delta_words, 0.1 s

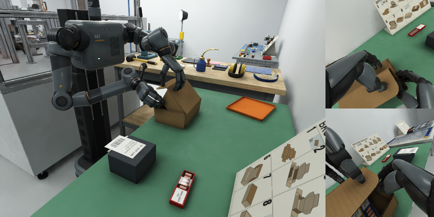R 4 338 763, 86 50 -9, -8 -4 -100, 4, tips 17 39 123, 25 62 125, 6 57 124, -13 54 121. L 40 271 786, -14 99 -4, -87 -11 48, 52, tips 17 -15 124, 27 -81 125, 6 -86 125, -16 -89 121. Base. Camera 1275, 1 44 90, 100 -3 0

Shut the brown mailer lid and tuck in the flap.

R left 10 up 2 away 4 open 8t500494500i501505500m500506500r500505500 L right 1 near 1 tipaway 0 open 14t500512500i501492500m500497500r500500500 B500500500
